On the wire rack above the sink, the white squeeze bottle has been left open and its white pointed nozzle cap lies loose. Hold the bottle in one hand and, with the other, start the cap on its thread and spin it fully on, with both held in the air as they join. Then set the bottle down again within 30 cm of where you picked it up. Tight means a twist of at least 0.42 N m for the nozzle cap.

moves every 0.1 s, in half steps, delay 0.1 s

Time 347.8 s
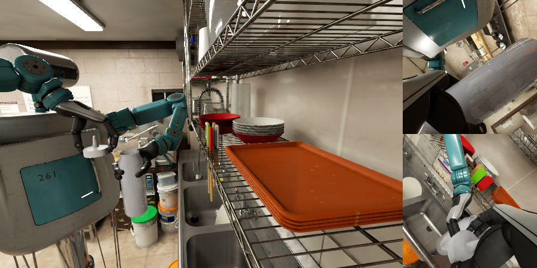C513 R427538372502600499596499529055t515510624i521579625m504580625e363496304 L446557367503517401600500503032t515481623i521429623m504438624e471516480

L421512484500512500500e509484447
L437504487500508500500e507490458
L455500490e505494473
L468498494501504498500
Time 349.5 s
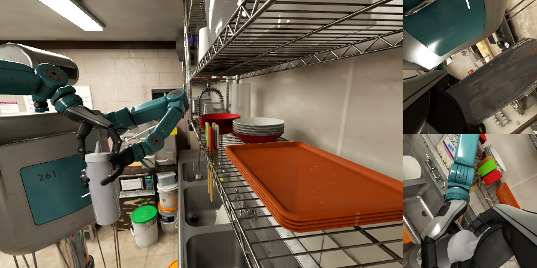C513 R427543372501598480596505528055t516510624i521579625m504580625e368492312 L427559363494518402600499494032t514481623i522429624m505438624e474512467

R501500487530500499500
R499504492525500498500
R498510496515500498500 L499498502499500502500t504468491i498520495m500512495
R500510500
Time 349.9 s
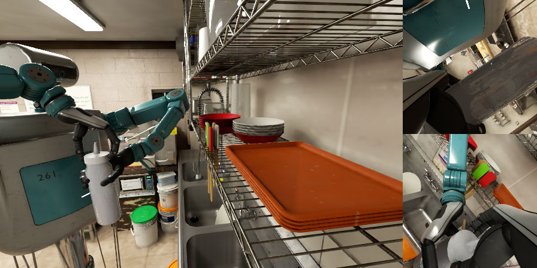C513 R427543371502600496596499529055t516510624i521579625m504580625e364497304 L427560363494518402600499494032t514481623i522429624m505438624e474512467

hold
R500508500502500501500
hold
hold
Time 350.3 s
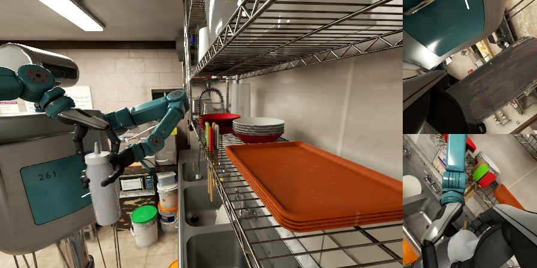C513 R428543372502600499596499529055t515510624i521580625m504580625e364499303 L427560364494517402600499494032t515480623i522429624m505438624e474513467

R497506497497500503500
R496504499498500506500
R496504499 L500496503
R494504498
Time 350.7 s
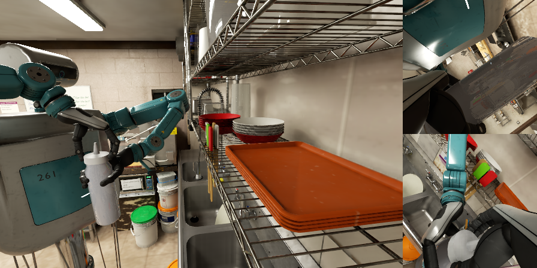C513 R427542371499600498596502528055t515510624i521580625m504580625e364498304 L427560363494517402600499494032t515480623i522429624m505438624e474513467

R495504496500500497500
R495504496502500494500e488498495
R500504500
R503504503
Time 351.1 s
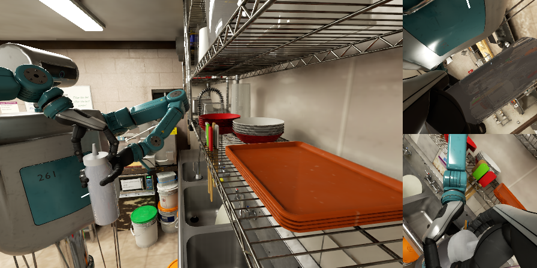C513 R427543371502600499596499528055t515510624i521580625m504580625e363498303 L426559363494517402600500494032t515480623i521429624m504438624e474513467

hold
hold
hold
hold
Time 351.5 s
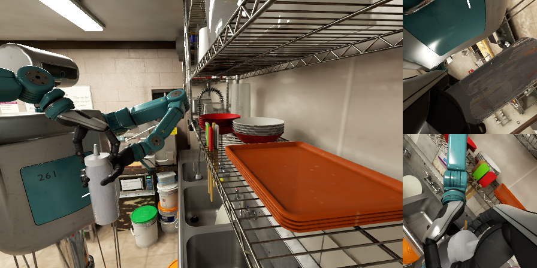C513 R427544372502600499596499529055t515510624i521580625m504580625e363498303 L427559363494517402600500494032t515480623i521429624m504438624e474513467

R500504500498502499500t500526496i500482497m501489497
R502506501498508499500t501536492i499476495m501486496
R503504503500522500500t501538492i499475495
R502504501500540500500
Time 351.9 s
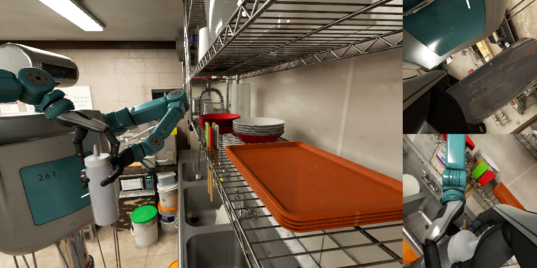C513 R427544372502600498597498524054t514510624i521579625m505580625e363498304 L427559363494517402600500494032t515480623i521429624m504438624e474513467

R503504500500558500500t503538491m500486496
R501502498500574500500
R501502498500590500500t505538491e524442576
R503504497500600500500
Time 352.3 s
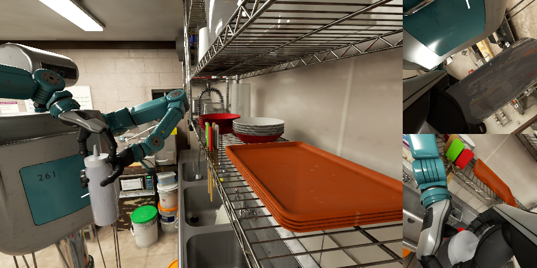C513 R428544372501600498598499479054t512510624i521578625m504580625e366490312 L426559363494517402600500494032t516480623i521429624m504438624e474513467

R503504497500602500500
R503504497498602499500
R501504496498602499500t505538491e545496579
R498502496500602500500
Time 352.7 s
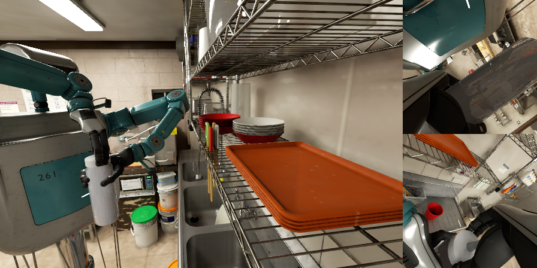C513 R428544371500600498558498419054t513510624i521578625m504580625e373481331 L427559363494517402600500494032t516480623i521429624m504438624e474513467

R498504496500602500500
R498504496500602500500
R497504497500600500500e542534537
R497504497500600500500
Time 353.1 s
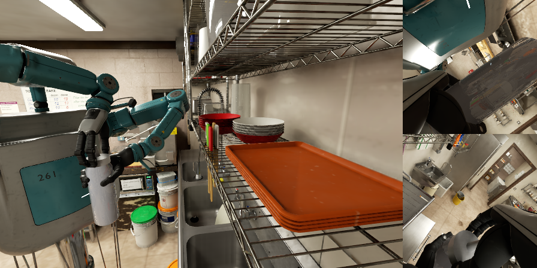C513 R428544370500600499488499401054t514510624i521578625m504580625e381483344 L427559363494517402600500494032t516480623i521429624m504438624e474513467

R497504497502602501500t506538491e524518534
R497504497503602500500e510502540
R494504500501602498500e505502531 Lt502469492
R496502502501602498500
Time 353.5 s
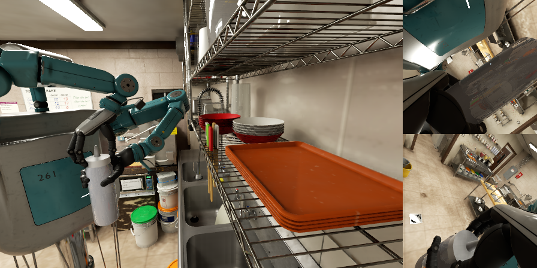C513 R427545370500600500425499434054t515510624i521578625m504580625e387487351 L427559363494517402600500494032t516480623i521429624m504438624e474513467

R496502502503602500500
R497504500503602500500e513530440
R498504499503602500500e509540410
R497504500503602500500e500544397
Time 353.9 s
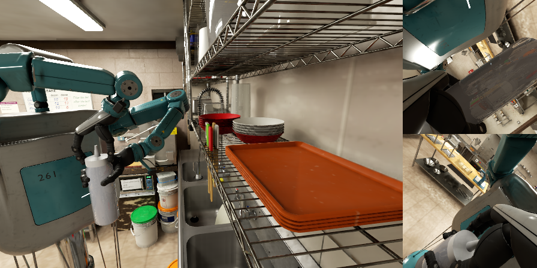C513 R427545370500600500400500502054t516510624i521578625m504579625e388491347 L427559364494517402600500494032t516481623i521429624m504438624e474513467

R496504502503602500500e486540395
R497504503503600500500e469526401
R499502504503592500500
R499502504503582500500
